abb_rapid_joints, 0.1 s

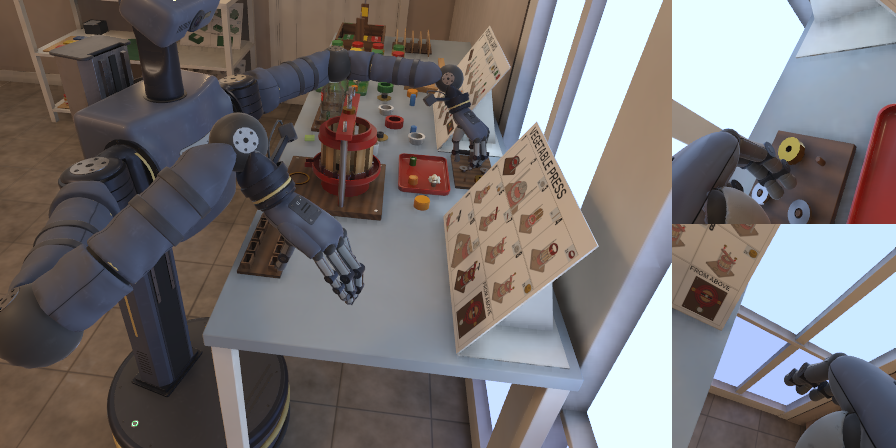R joints 98 61 -63 120 79 -98 55, 478 -248 203, 0 0 -100, 100 0 0, 96, tips 15 -12 123, 21 106 124, 4 106 125, -13 107 122, -28 104 102. L joints 99 70 -100 68 113 -58 -34, 594 506 40, 0 0 -100, -90 43 0, 33, tips 15 -23 124, 24 -71 125, 7 -71 125, -10 -40 66, -21 -39 59. Torso joints 578. Base. Camera 684 -750 689, -27 76 -59, 93 37 4
T_ROB_R: MoveAbsJ [97.8,60.7,-62.8,120.1,78.6,-98.0,55.3], vmax, fine, tool0;
T_ROB_R: g_MoveTo 96.0;
T_ROB_R: Set_thumb [14.9,-12.0,123.1];
T_ROB_R: Set_index [21.1,105.6,124.2];
T_ROB_R: Set_middle [3.9,106.3,125.3];
T_ROB_R: Set_ring [-12.5,106.7,121.6];
T_ROB_R: Set_little [-28.1,104.4,102.2];
T_ROB_L: MoveAbsJ [99.3,70.5,-100.3,68.2,112.8,-57.7,-34.0], vmax, fine, tool0;
T_ROB_L: g_MoveTo 32.9;
T_ROB_L: Set_thumb [15.2,-22.9,124.0];
T_ROB_L: Set_index [23.5,-71.0,125.1];
T_ROB_L: Set_middle [6.5,-70.6,125.4];
T_ROB_L: Set_ring [-9.9,-40.1,66.3];
T_ROB_L: Set_little [-21.2,-39.0,59.3];
Set_torso [578.3];
Set_base [0.0,0.0,0.0];

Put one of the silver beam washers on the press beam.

T_ROB_L: MoveAbsJ [99.2,70.3,-100.2,67.8,112.9,-57.8,-34.2], vmax, fine, tool0;
T_ROB_L: g_MoveTo 32.6;
T_ROB_L: Set_thumb [15.3,-22.7,124.0];
T_ROB_L: Set_index [23.5,-71.0,125.0];
T_ROB_L: Set_middle [6.5,-70.6,124.7];
T_ROB_L: Set_ring [-10.0,-40.3,66.1];
T_ROB_L: Set_little [-21.0,-39.3,58.5];
